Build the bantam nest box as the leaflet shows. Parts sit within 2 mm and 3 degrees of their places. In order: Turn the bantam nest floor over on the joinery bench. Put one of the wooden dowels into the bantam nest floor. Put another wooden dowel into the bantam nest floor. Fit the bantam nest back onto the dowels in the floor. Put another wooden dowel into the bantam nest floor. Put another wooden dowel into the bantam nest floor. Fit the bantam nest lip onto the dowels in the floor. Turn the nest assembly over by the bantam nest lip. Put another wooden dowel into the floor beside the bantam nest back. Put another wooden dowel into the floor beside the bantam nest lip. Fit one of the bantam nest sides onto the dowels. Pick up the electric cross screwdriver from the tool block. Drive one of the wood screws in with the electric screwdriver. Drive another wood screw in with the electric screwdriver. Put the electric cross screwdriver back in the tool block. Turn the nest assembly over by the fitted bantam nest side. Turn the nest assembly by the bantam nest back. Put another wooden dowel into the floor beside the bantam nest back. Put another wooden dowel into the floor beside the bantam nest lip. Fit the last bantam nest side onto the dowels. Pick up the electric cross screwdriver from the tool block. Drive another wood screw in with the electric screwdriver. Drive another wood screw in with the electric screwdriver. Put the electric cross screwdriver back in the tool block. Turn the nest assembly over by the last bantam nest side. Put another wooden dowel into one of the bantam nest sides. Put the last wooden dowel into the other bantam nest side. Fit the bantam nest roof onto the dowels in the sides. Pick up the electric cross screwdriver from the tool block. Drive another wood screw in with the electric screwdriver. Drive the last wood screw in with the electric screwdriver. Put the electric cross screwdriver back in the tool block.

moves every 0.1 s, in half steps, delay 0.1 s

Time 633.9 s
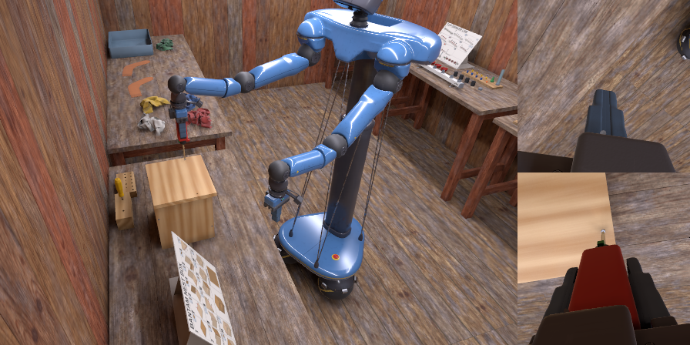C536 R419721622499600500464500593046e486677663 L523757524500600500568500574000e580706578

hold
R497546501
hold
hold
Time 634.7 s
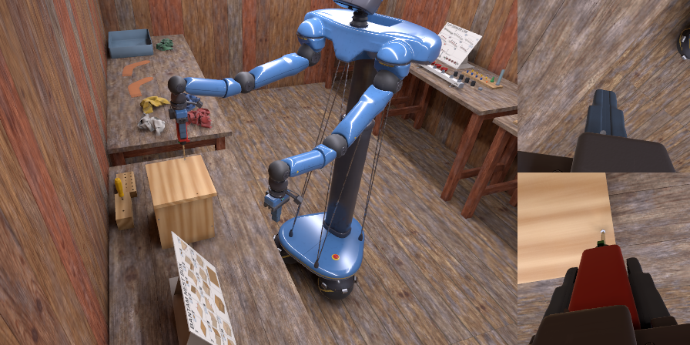C536 R420722622499600500464500593046e486677663 L523757524500600500568500574000e580706578

hold
hold
hold
R497544501
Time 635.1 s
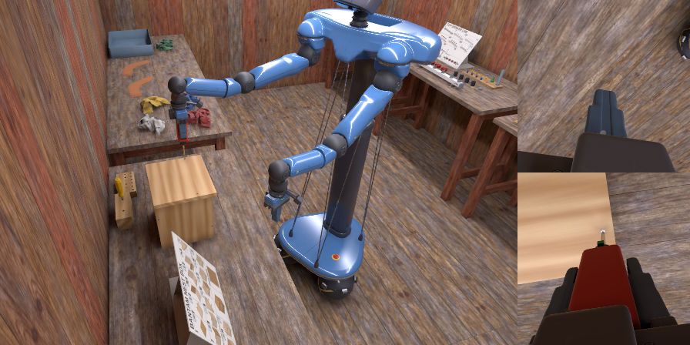C536 R420722622499600500464500593046e486677663 L523757524500600500568500574000e580706578

R497546501
hold
hold
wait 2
R494520498 L510498495497490505500
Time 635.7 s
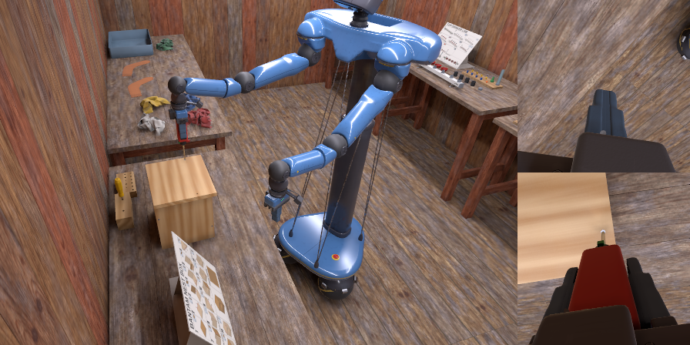C536 R420722622499600500464500593046e486677663 L523757524500600500568500574000e580706578

R491494499 L529492492493480515500
R492468502 L545488493493474519500
R496448507 L559478492491470522500
R494454525 L573472494488466526500
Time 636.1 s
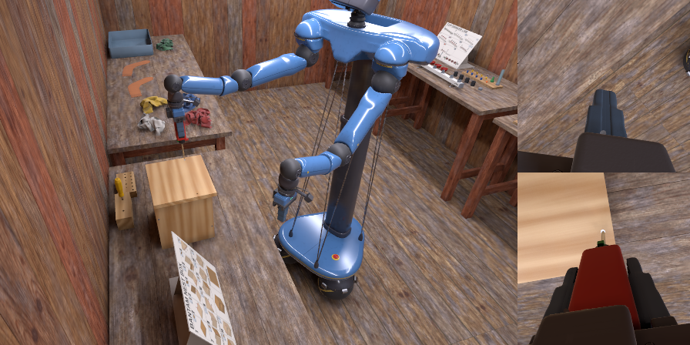C536 R417718622502600500466500594046e485673663 L530755523489599494554511583000e588718581

R491480549 L581470495488464530500
R482508567 L588468492487458532500
R472530575 L590466488486454534500
R466548585 L591466487485454535500
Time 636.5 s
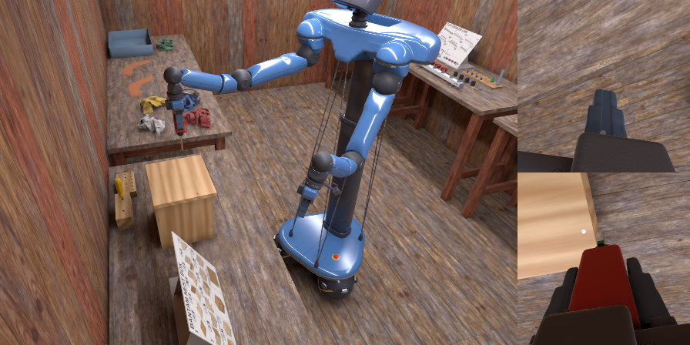C536 R415716633500600500466500594046e483676667 L549748521470593478522530593000e604732588

R465558589 L594464486485452535500
R470556585 L599462485485452535500
R476548575501500503500 L604462485484452537500
R483538558 L604462485484452537500
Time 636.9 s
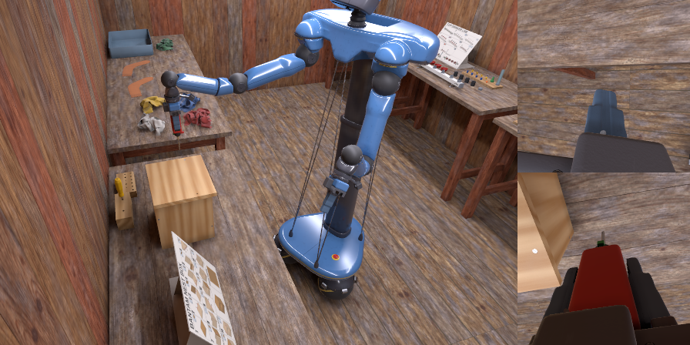C536 R406730654500600500466500594046e480686680 L572738517458576451473541587000e624744602

R487530544 L604462485485452535500
R492516524 L604462485483452534500
L604462485483452534500
L606460486484452537500
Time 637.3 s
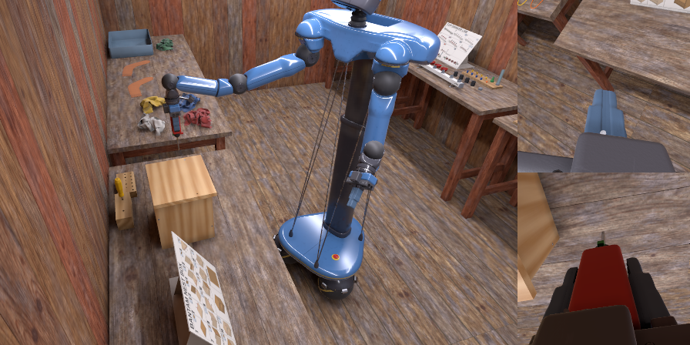C536 R404735660500600500466500594046e480687683 L595729514462557427433538564000e633749614

L607460487484452537500
L609462488484452537500
L609462488483452534500
L605464491484452533500
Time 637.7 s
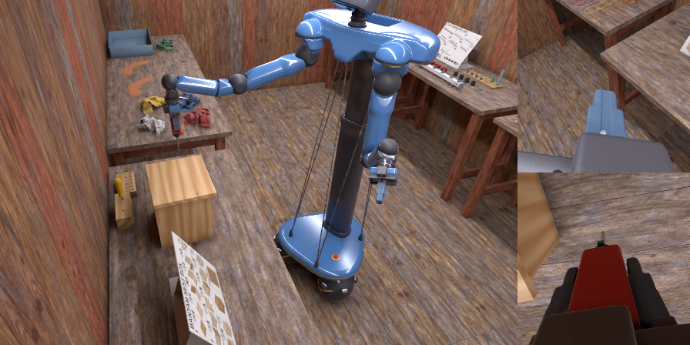C536 R404735660500600500466500594046e480687683 L619720512479539410407520531000e637750624

L598466491484456533500
L582472493487464528500
L564478496492472521500
L537488497495484511500
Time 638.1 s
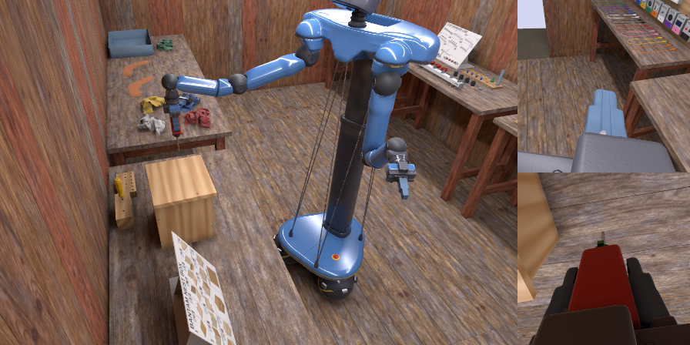C536 R404735660500600500466500594046e480687683 L638714510498527404400501503000e638750627

hold
hold
hold
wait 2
B502498500
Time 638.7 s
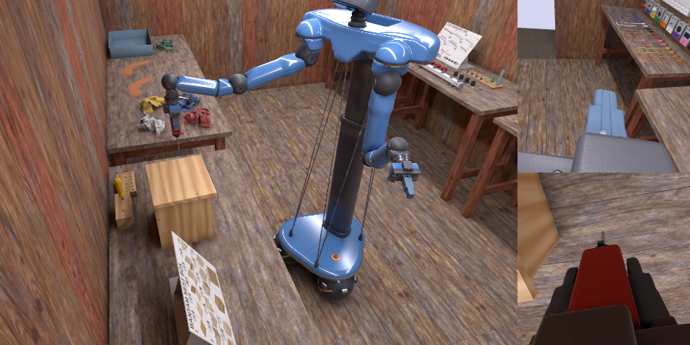C536 R404735660500600500466500594046e480687683 L639713510500527404400500500000e638750627

B506496500
B510493500
B514489500
B518486500
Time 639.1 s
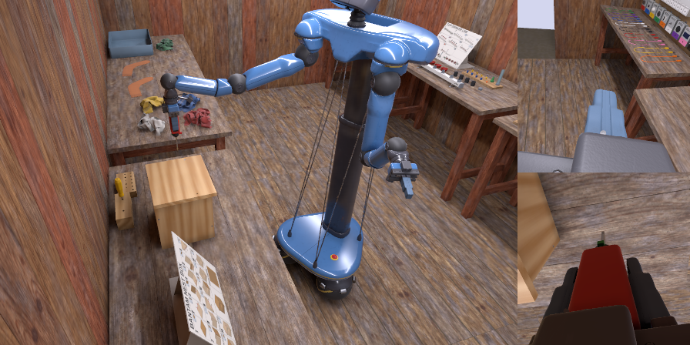C536 R401734659500600500466500594046e475688683 L636714510500527404400500500000e633750626

B522483501
B524481501
B527479500
B529478500
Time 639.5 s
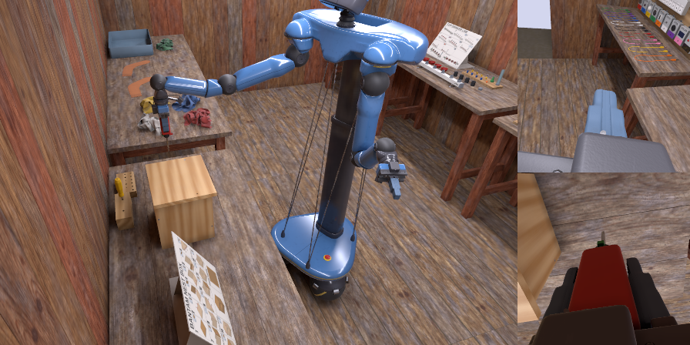C536 R388735658500600500466500594046e462687681 L623714509500527404400500500000e619750625

B531477501
B533475501
B535474500
B535473500
